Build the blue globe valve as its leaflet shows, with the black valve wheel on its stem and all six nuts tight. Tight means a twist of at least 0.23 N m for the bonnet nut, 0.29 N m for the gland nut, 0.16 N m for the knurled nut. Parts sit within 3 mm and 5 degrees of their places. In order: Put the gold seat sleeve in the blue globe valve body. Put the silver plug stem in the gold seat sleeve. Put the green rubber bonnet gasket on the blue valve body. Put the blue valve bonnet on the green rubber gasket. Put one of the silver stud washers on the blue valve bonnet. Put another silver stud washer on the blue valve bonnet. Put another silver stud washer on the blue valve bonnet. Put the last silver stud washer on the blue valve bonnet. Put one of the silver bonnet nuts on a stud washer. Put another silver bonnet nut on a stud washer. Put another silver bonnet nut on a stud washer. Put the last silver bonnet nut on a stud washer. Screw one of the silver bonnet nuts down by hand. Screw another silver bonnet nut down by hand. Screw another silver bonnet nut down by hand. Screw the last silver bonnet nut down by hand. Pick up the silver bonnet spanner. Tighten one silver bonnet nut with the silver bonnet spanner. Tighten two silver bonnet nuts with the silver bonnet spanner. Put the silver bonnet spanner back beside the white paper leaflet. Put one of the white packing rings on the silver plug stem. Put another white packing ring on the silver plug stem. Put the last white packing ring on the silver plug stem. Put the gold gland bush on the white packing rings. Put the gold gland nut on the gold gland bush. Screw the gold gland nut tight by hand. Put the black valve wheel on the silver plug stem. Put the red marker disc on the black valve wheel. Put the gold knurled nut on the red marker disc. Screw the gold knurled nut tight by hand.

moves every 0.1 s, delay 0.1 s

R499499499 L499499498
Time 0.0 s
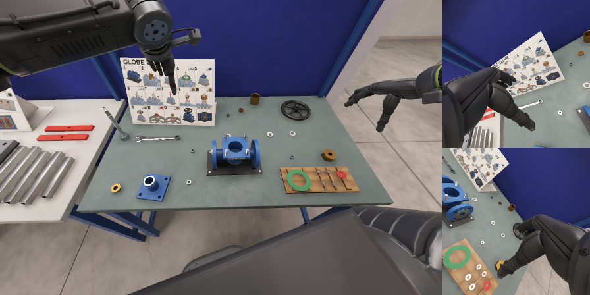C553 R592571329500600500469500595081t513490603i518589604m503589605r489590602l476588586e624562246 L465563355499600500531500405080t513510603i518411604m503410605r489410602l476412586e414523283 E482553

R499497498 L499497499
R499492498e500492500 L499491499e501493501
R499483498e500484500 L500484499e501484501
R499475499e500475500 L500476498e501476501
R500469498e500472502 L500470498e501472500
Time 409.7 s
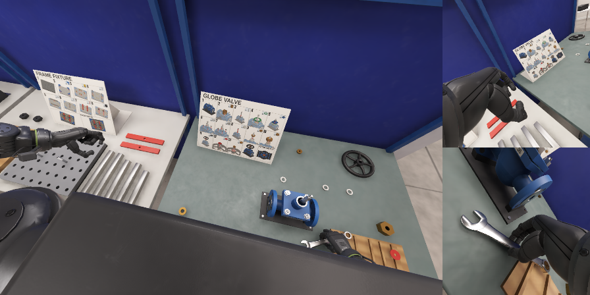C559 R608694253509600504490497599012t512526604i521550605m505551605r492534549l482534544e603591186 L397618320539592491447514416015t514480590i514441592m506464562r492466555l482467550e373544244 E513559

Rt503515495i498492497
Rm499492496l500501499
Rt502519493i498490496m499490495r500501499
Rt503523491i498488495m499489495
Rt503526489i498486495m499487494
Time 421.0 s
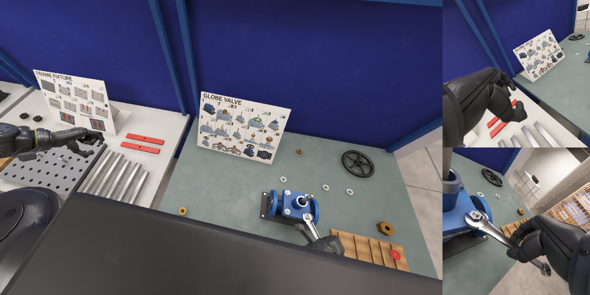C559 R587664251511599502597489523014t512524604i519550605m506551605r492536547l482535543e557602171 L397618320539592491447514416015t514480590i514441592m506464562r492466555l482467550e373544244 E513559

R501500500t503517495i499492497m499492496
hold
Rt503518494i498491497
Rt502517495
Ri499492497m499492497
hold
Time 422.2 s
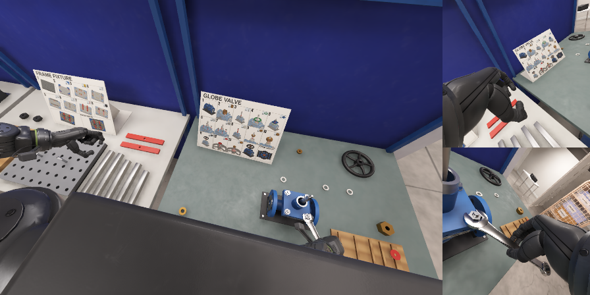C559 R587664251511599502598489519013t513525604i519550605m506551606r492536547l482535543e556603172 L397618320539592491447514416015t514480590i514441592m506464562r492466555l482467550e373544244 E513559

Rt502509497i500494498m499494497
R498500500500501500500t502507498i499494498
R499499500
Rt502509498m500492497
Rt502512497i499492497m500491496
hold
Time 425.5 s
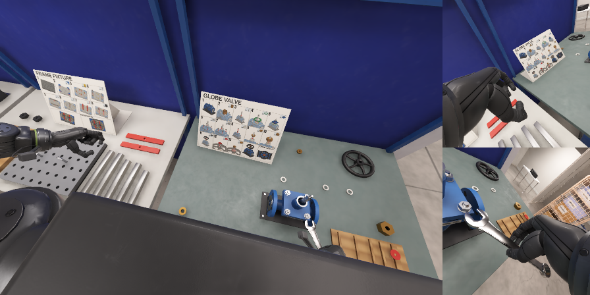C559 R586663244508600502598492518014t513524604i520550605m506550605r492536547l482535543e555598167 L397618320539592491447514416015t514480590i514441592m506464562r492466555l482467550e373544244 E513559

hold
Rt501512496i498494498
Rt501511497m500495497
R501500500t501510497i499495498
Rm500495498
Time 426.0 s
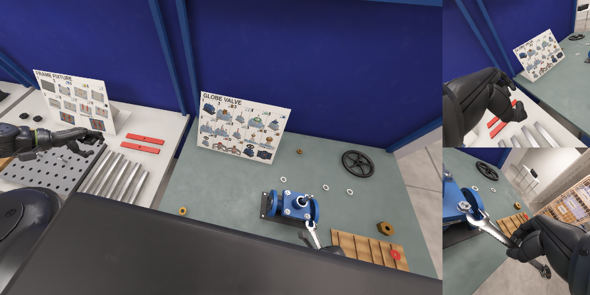C559 R586663244508600501598492518013t513524604i519550605m505550605r492536547l482535543e555597167 L397618320539592491447514416015t514480590i514441592m506464562r492466555l482467550e373544244 E513559

Rt501513497i500494498
Rt501515496i499493498m500494498
R502500500500499500500
R505500501500496500500t501513496
R508500501500493501500t500511497i499494498m499495498
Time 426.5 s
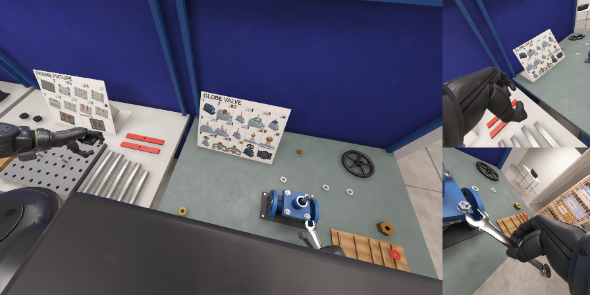C559 R586663244508600501598492519013t513525605i520550605m506550605r492536547l482535543e555597167 L397618320539592491447514416015t514480590i514441592m506464562r492466555l482467550e373544244 E513559

R512500502500488501500t500509497
R516499503500485500500t500509498i499495498m499496498
R519500505500481500500t500508498m500496498e540484496
R521499508500478500500t501510497
R522499510500477500500t501512496m500496498
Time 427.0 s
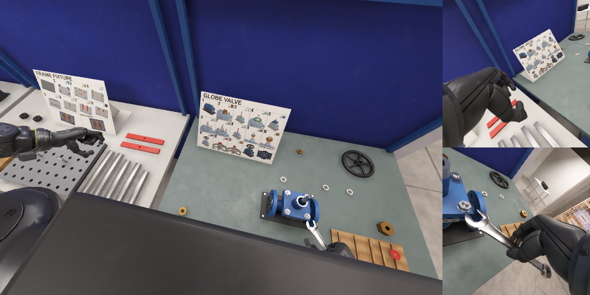C559 R592663246507600503592492539014t512523605i519550605m505550605r492536547l482535543e566593165 L397618320539592491447514416015t514480590i514441592m506464562r492466555l482467550e373543244 E513559

R521499511500477500500t501513496i500495498m500495498
R521500512500477500500t501514496i499493498m500494497
R519500513500477500500t501517495i499491497m499492497
R518499515500477500500e546478515
R517499516500477500500
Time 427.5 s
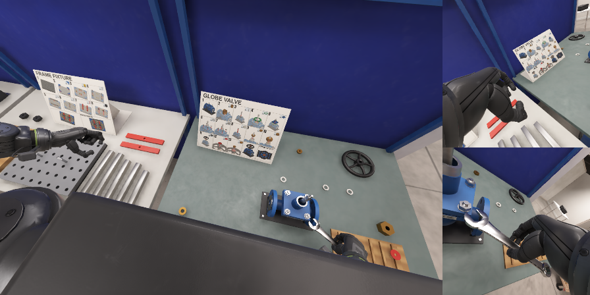C559 R601663251506600505572493569013t512525604i520550605m505550605r492536547l482535543e585585166 L397618320539592491447514416015t514480590i514441592m506464562r492466555l482467550e373544244 E513559

R516499517500477501500t502515496i499493498m500493497
R515500518500477501500t502513496
R514500519500477500500t501512497i499494498m500494497
R512499519500477500500t501510497m499495498
R510499520500477500500t501509498i499495498m499496498
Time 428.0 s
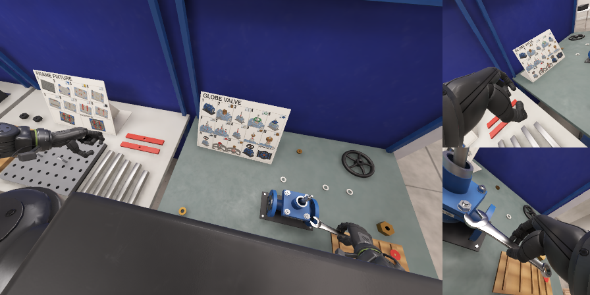C559 R607663259504600506544493590013t513524605i520550605m506550605r492536547l482535543e603576175 L397618320539592491447514416015t514480590i514441592m506464562r492466555l482467550e373544244 E513559

R508499521500477500500
R507499522500477500500t501509498i499496499
R506499522500477500500t501510498
R504499523500477501500t501511497
R502500523500477501500t500509497
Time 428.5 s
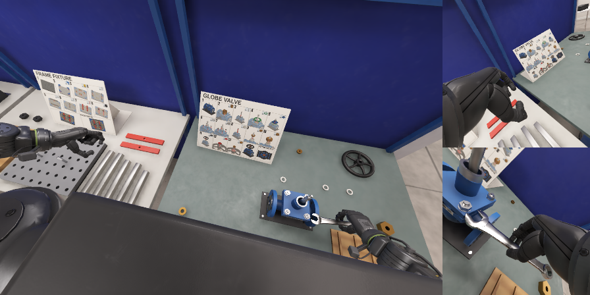C559 R610663268501600507510493599014t513524605i520550605m505550605r492536547l482535543e617569189 L397618320539592491447514416015t514480590i514441592m506464562r492466555l482467550e373544244 E513559

R501499523500477500500t500508498m500497499
R499499522501478500500
R498499520501479500500t501511497i499495498m500496498
R497499518500481500500
R498498515500483500500
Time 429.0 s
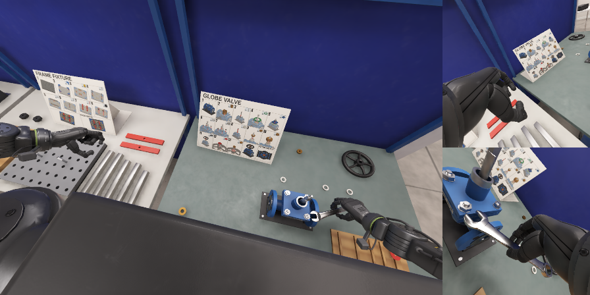C559 R609663278498600507476492597014t512524604i519550605m505550605r492536547l482535543e624565205 L397618320539592491447514416015t514480590i514441592m506464562r492466555l482467550e373543244 E513559

R498498513500485500500i499495498m500495498
R498498510500488500500t501513497i499493498
R497499508500490500500t501514496m500494498
R498499505500493500500
R498499503500495500500t501513496
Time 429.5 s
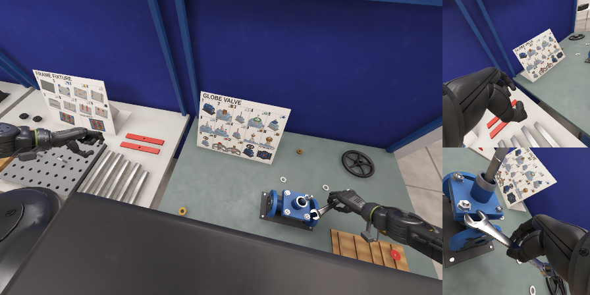C559 R608663284497600507457492590013t512524605i519550605m506551605r492536547l482535543e627563214 L397618320539592491447514416015t514480590i514441592m506464562r492466555l482467550e373543243 E513559

Rt501511497i499494498m499495498
Rt501509497i499495498m499496498
Rt501508498
Ri500496498
Rt501511497i500495498
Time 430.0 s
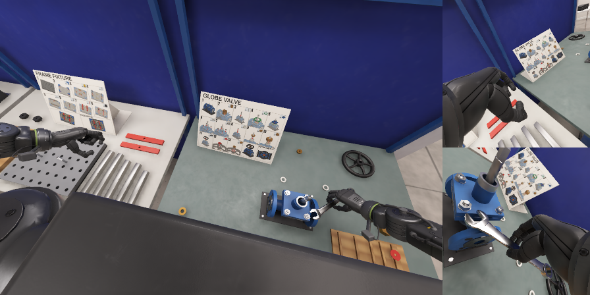C559 R608663284497600507454493589014t513524604i519550605m505550605r492536547l482535543e627564215 L397618320539592491447514416015t514480590i514441592m506464562r492466555l482467550e373544244 E513559

Rt501514496i499494498m500495498
Rt501516496i499493498m500494498
Rt501516495
Ri499492497m500493497
Rt501513496
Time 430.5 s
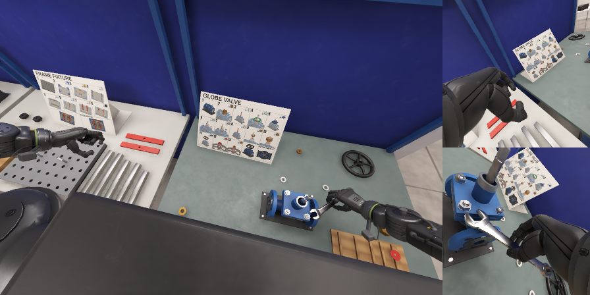C559 R608663284497600507454493589013t512525604i520550605m506551605r492536547l482535543e627564215 L397618320539592491447514416015t514480590i514441592m506464562r492466555l482467550e373544244 E513559

Rt501511497i499493498m499494498
Rt501510497i499494498m499495498
R499499499i499495498
Rt501510497
Rt501510498m500496498
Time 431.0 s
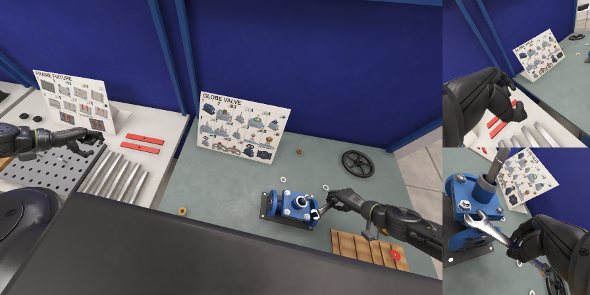C559 R608663284497600507454493589014t512524604i519550605m505550605r492536547l482535543e627564216 L397618320539592491447514416015t514480590i514441592m506464562r492466555l482467550e373544244 E513559

Rt501512497m500495498
Rt501513496i499494498
hold
R499500498499500500500
R497501497498501499500t501512497
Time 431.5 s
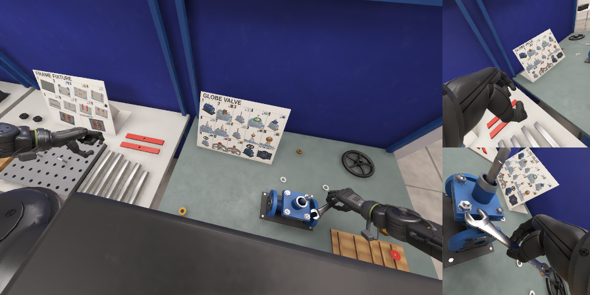C559 R608663284497600507454493589013t512524604i519550605m506551605r492536547l482535543e627564216 L397618320539592491447514416015t514480590i514441592m506464562r492466555l482467550e373544244 E513559

R496502497497502498500
R496502497496502498500
R496501498497502498500
R496500498
R497500499500500500500
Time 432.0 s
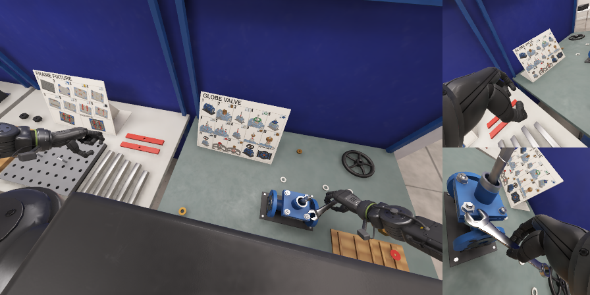C559 R606664283500600502456498590013t512524605i519550605m506551605r492536547l482535543e627562218 L397618320539592491447514416015t514480590i514441592m506464562r492466555l482467550e373544243 E513559

R497500501500498500500
R497500503500496500500t501511497i500495499
R497499505500495500500
R497499506500494500500e499506502
R497499506500493500500t501510498
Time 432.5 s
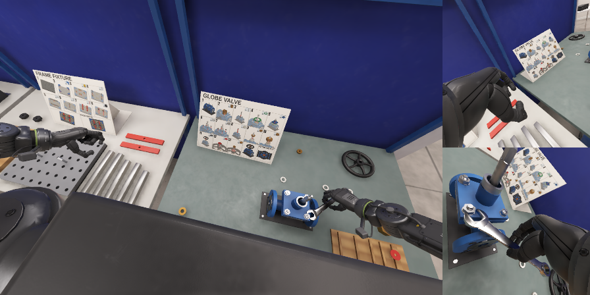C559 R604664285499600502452498588014t512524605i520550605m506551605r492536547l482535543e628563219 L397618320539592491447514416015t514480590i514441592m506464562r492466555l482467550e373544244 E513559

R496499505500492500500t501508498i499496499m499496498
R496499505500492500500
R496499504500492500500t501506499i499497499m500497499r499500501l500499501
R496499504500493500500
R495499504500493500500i500498499r500500502l501499502
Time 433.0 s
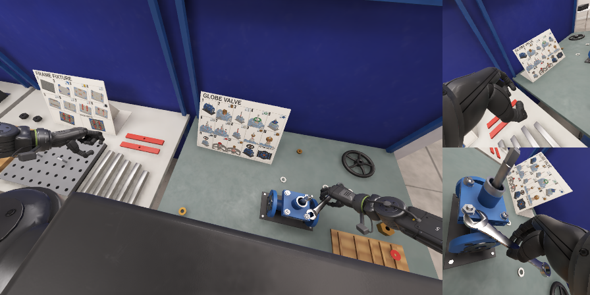C559 R603664287499600502442498582014t512523605i519550605m506551605r491536548l482535543e627565221 L397618320539592491447514416015t514480590i514441592m506464562r492466555l482467550e373543243 E513559

R495499504500493500500t500505498m500498499
R495499502t500504499i500499500r500499502l501500502
R496499499500497500500r500499502
R496500497t501509498i500497499m499497499
R496500496t502511497i500496498m499496498r500500499l500500499
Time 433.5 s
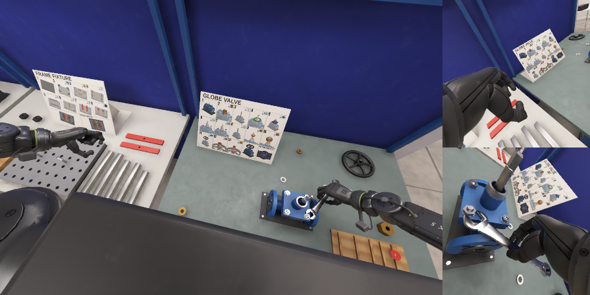C559 R601664289499600502436498577015t511523605i520550606m506551605r492535551l482534546e627566222 L397618320539592491447514416015t514480590i514441592m506464562r492466555l482467550e373543243 E513559

R495499495r500500498
R494499495t504510498i499496499m500495498l500500498
R494499494t505513497i499494499m500493498r500501498
R494499495t505514496i499493498m500493497l500501499
R495499495t505513496i499494498l500501499
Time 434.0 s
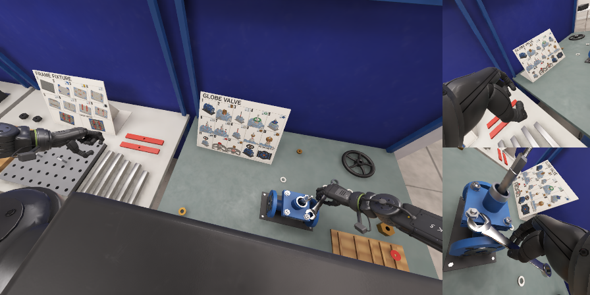C559 R599664287499600502436498577014t511524605i520550605m505551605r492535548l482534544e627566221 L397618320539592491447514416015t514480590i514441592m506464562r492466555l482467550e373543243 E513559

R499499499500500500500t505510498i499496499m500495498r500501499
R500499499t505508498i499497499m500496498
Rm500496499l500500501
Rr500499501
hold
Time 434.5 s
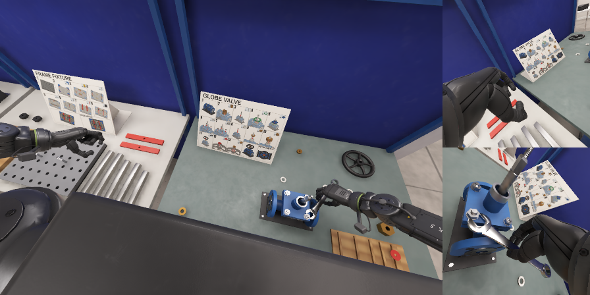C559 R599664288499600502436498577013t512524604i519550605m506550605r492536547l482535543e627566222 L397618320539592491447514416015t514480590i514441592m506464562r492466555l482467550e373543243 E513559

Rt499505499i500500499m499500499
Rt498497502i501504501m500504501r500499502l501499502
Rt498496502r500499507l501498506
R501500498501501501500m500503501
R502500496501504501500
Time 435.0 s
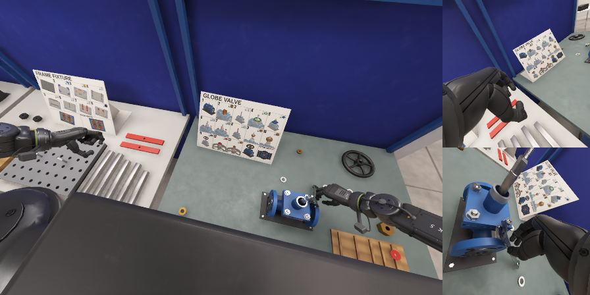C559 R599664288499600502436498577010t513528605i520551605m505550605r492534553l482533548e627566222 L397618320539592491447514416015t514480590i514441592m506464562r492466555l482467550e373543243 E513559

R504500494502507502500
R504500493502508502500
R505500493502509501500
R505500493501509500500
R504500493500509500500
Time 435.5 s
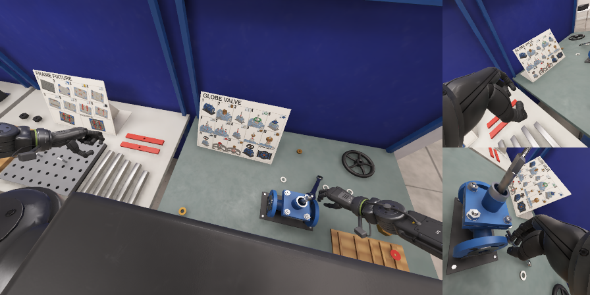C559 R601664286497600504445495583011t513528605i520551605m505551605r492534555l482533550e627565219 L397618320539592491447514416015t514480590i514441592m506464562r492466555l482467550e373544244 E513559

R504500493500509500500
R503500493500509500500
R503500492500509500500
R503499492500508500500
R504499493500508500500
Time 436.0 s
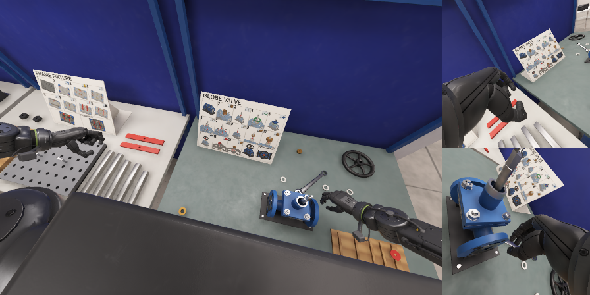C559 R602664283498600504457495590011t513528605i520551605m505551605r492534555l482533550e627563217 L397618320539592491447514416015t514480590i514441592m506464562r492466555l482467550e373543243 E513559

R503500493500509500500
R502500493500509500500
R502500492500509500500
R502499493501508500500
R502499493501509500500
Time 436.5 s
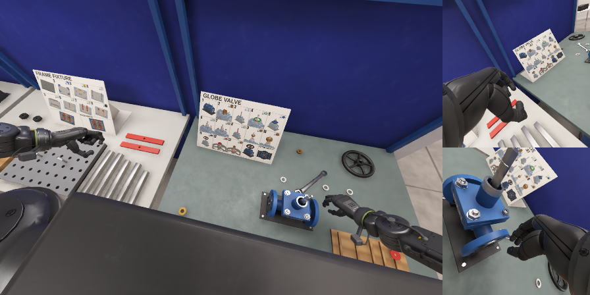C559 R604664280499600505469495595011t513528605i520551605m505551605r492534555l482533550e627562214 L397618320539592491447514416015t514480590i514441592m506464562r492466555l482467550e373543244 E513559

R502500493501509500500
R502500493500509500500
R501500492500508500500
R502500492500508500500
R501500492500508500500
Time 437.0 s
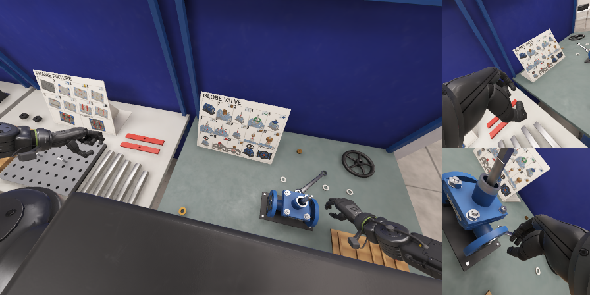C559 R604664277499600505482495598011t513528605i520551605m505551605r492534555l482533550e627561213 L397618320539592491447514416015t514480590i514441592m506464562r492466555l482467550e373543244 E513559

R501500492500509500500
R501500492500509500500
R501500492500509500500
R500500492500509500500
R500500492500509500500
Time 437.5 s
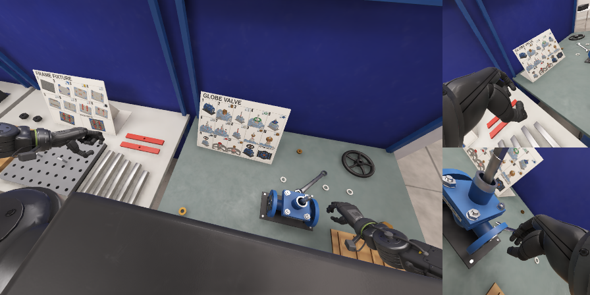C559 R605664274500600505495495600011t513528605i520551605m505551605r492534555l482533550e627560212 L397618320539592491447514416015t514480590i514441592m506464562r492466555l482467550e373543244 E513559

R500500492500508500500
R500500492500508500500
R500500492500509500500
R500500492500509500500
R499500492500509500500
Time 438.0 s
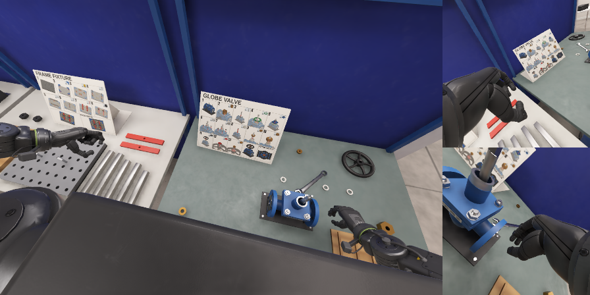C559 R605664271501600505509495599011t513528605i520551605m505551605r492534555l482533550e627559212 L397618320539592491447514416015t514480590i514441592m506464562r492466555l482467550e373543244 E513559

R499500493500509500500
R499500493500509500500
R499500493500508500500
R498500492500508500500
R498500492500509500500
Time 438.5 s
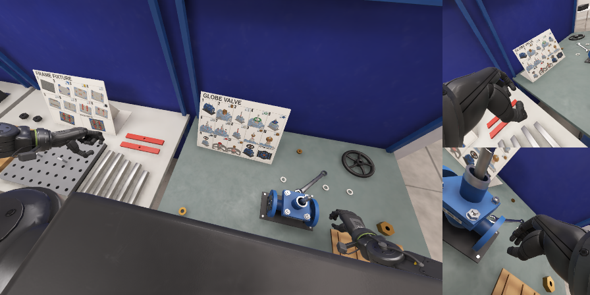C559 R604664268501600505522495597011t513528605i520551605m505551605r492534555l482533550e627559211 L397618320539592491447514416015t514480590i514441592m506464562r492466555l482467550e373543244 E513559

R498500492500509500500
R498500493500509500500
R501500501500497500500
hold
hold
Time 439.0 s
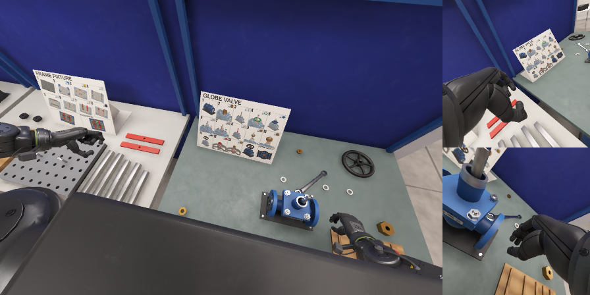C559 R604664266502600505528495596011t513528605i520551605m505551605r492534555l482533550e627560211 L397618320539592491447514416015t514480590i514441592m506464562r492466555l482467550e373543244 E513559

hold
hold
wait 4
R500502500 L500502499
R500508500e500508500 L500508499e500508500
R500514500e500515500 L500514499e500515500
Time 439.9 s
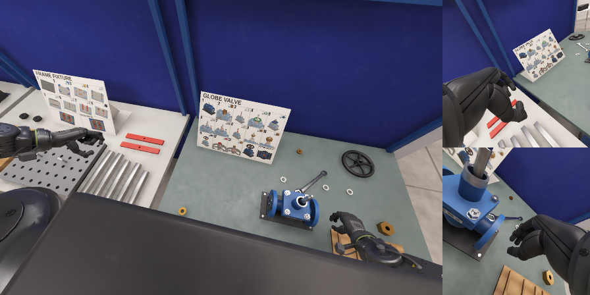C559 R604664266501600505526495596011t513528605i520551605m505551605r492534555l482533550e627560211 L397619320539592491447514416015t514480590i514441592m506464562r492466555l482467550e373543244 E513559

R500516499e500517500 L501516500e500518499
R500512499 L501511500e500514499
Le500507499
L500501499
hold
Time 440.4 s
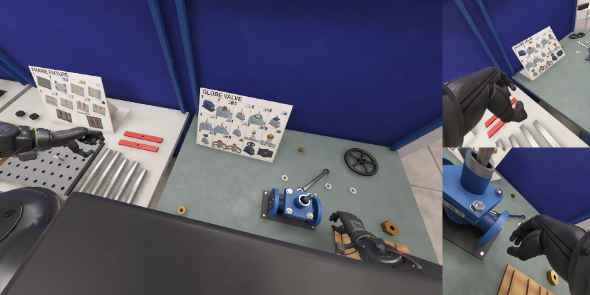C559 R604664266502600505526495596011t513528605i520551605m505551605r492534555l482533550e627560211 L397618320539592491447514416015t514480590i514441592m506464562r492466555l482467550e373544243 E513559

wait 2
E496500
E476499
E446498
E420497
E410496
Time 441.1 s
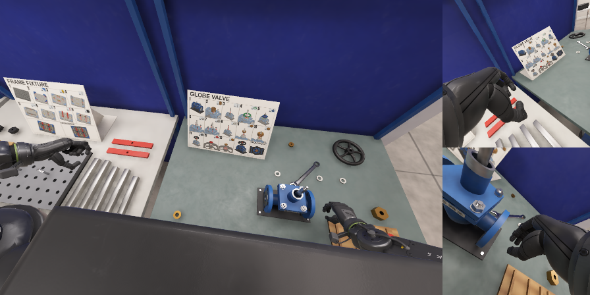C559 R599664279501600505513495599011t513528605i520551605m505551605r492534555l482533550e629560228 L386618306540592496458514410015t514480590i514441592m506464562r492466555l482467550e373544227 E505559

E423496
E452498
hold
hold
hold
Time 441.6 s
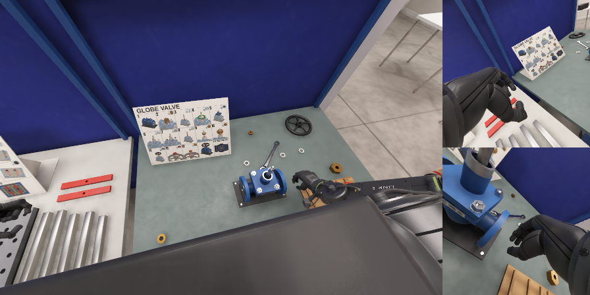C558 R579664308499600505482495598011t513528605i520551605m505551605r492534555l482533550e624560267 L369619267539592509488514402015t514480590i514441592m506464562r492466555l482467550e381544187 E487558

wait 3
Ri500501500
Rt500494501i500508502m500496497
Rt499482502i498521502m499487484
Rt500470500i496530500m499484469
Rt500469498i496528497m500492467
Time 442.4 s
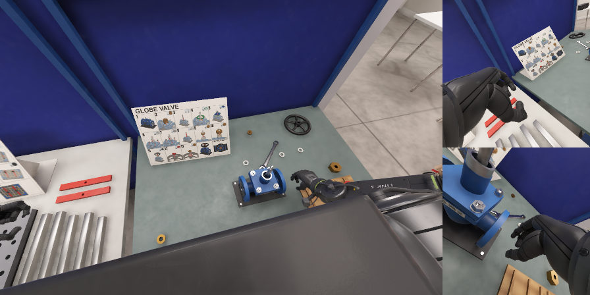C558 R579664308499600505482495598025t512516606i519566608m504541594r492534555l482533550e624560268 L369619266539592509489514402015t514480590i514441592m506464562r492466555l482467550e381544187 E487558

Ri495517496m501499476
hold
Rt500496499
Rm500500498
hold
R500498504500499500500t500503501i499496501
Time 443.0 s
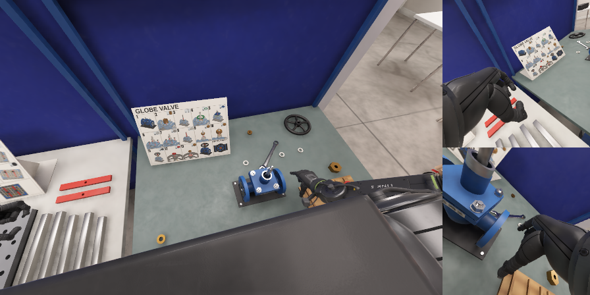C558 R579664308499600505482495598060t512489603i513588604m505537563r492534555l482533550e624560268 L369619266539592509488514402015t514480590i514441592m506464562r492466555l482467550e381544187 E487558

R497493517500494500500t500508501i499491498
R493489532499488500500t500511497i500488492
R489486547499482499500t500512491i500490488
R487485556499479499500t500511487i500491488
R486486557499478500500t501510490i501490494
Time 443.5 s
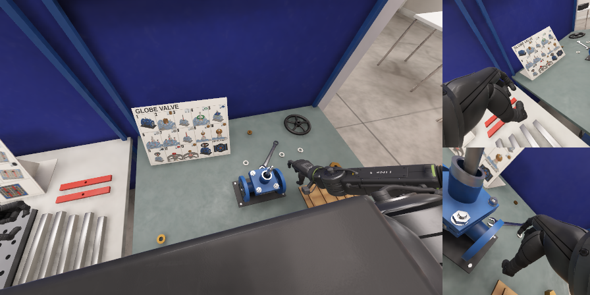C558 R576661320500600504467496594038t513504599i513572596m505537562r492534555l482533550e623560269 L369619266539592509488514402015t514480590i514441592m506464562r492466555l482467550e381544187 E487558

R486488554500479501500t501511494i502489498
R486492547501482501500t501511498i501495500
R488496540501485501500t500506499i500495500
R489500534500487500500
R491502531500488500500
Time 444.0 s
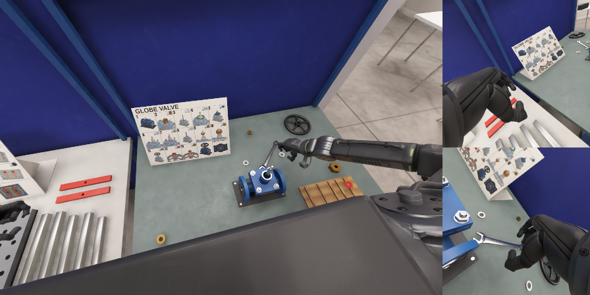C558 R570658341498600502442497581018t514518591i514560592m505537562r492534555l482533550e620564277 L369619266539592509488514402015t514480590i514441592m506464562r492466555l482467550e381544187 E487558

R493506529500488499500t500501500
R495513526501488499500t500499500i500499499
R495521522501488499500t501503499i501496498m500500499r500500499l500500499
R495527519500487500500t500502500i500501500m501500500r500499500l500499500
R496533514500486500500i500501501m500500501
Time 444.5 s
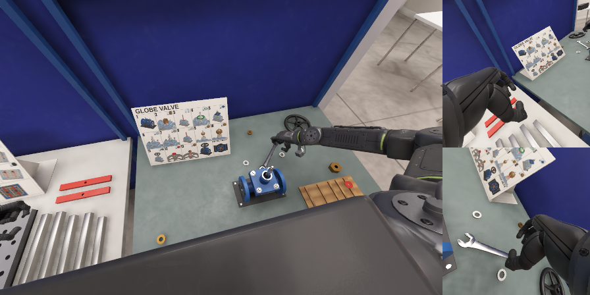C558 R567664352499600502428498569014t514520590i515557591m505537562r492534555l482533549e613569289 L369619266539592509489514402015t514480590i514441592m506464562r492466555l482467550e381544187 E487558

R497542509500484500500m500500501r500500501l500500501
R499544504500484500500
R500539501500488500500
R500528499501493500500
R500516498
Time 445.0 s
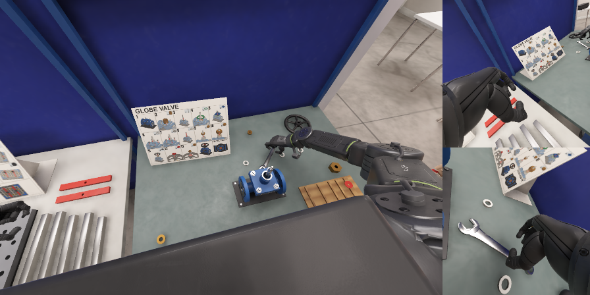C558 R566681356498600500415498552014t514521591i514558592m505537563r492534556l482533550e601588291 L369619266539592509489514402015t514480590i514441592m506464562r492466555l482467550e381544186 E487558

R501508498
hold
hold
hold
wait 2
R498506497
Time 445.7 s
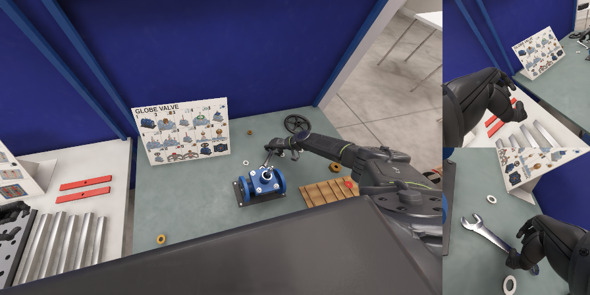C558 R566684356498600501414498551014t514521591i514558592m505537563r492534556l482533550e597592291 L369619266539592509489514402015t514480590i514441592m506464562r492466555l482467550e381544187 E487558

R496512495
R495519495
R497521497
R498518498
R500514499500500499500
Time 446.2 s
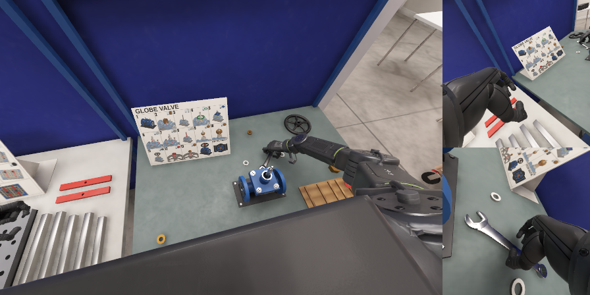C558 R565689355498600501414498551014t514521591i514558592m505537563r492534556l482533550e593596291 L369619266539592509489514402015t514480590i514441592m506464562r492466555l482467550e381544187 E487558

hold
R501504499
R501501499500500500500
R500500499
hold
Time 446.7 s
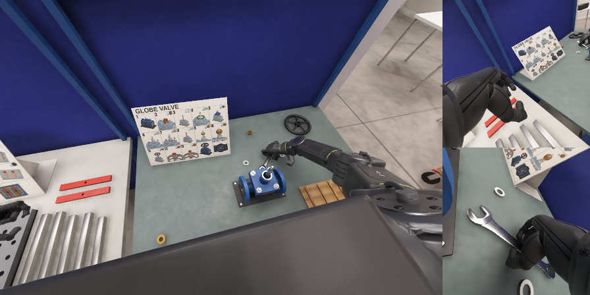C558 R565693355499600501414499551014t514521591i514558592m505537563r492534556l482533550e589599292 L369619266539592509488514402015t514480590i514441592m506464562r492466555l482467550e381544187 E487558

hold
hold
R501501499
hold
hold
R501501499
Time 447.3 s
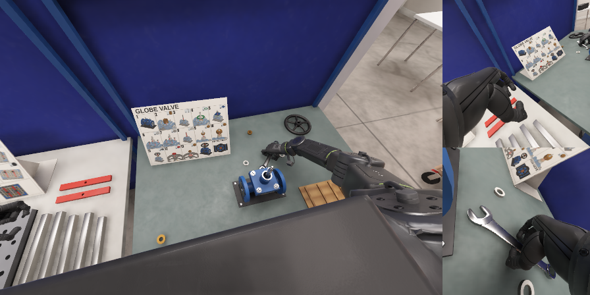C558 R565694355499600501414499551014t514521591i514558592m505537563r492534556l482533550e589599292 L369619266539592509489514402015t514480590i514441592m506464562r492466555l482467550e381544187 E487558

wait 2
Rt500499500i499501500
hold
Rt501503500i500498500
Rt501505500i500496500
hold
R500501500i500496500
Rt500497500i501496500
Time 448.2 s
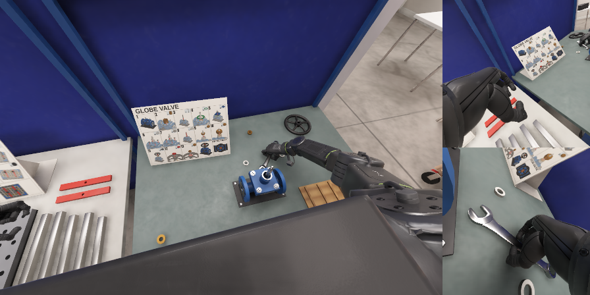C558 R565694355499600501414499551009t514524590i515555591m505537563r492534556l482533550e589599292 L369619266539592509488514402015t514480590i514441592m506464562r492466555l482467550e381544187 E487558

Ri501496501
Ri501496501
Rt500501500i499500500
Rt500504499i500499499m500500498r500500498l500500498
Rt500505499i500498499m500500497l501500498
R502499499r500500497l501500498
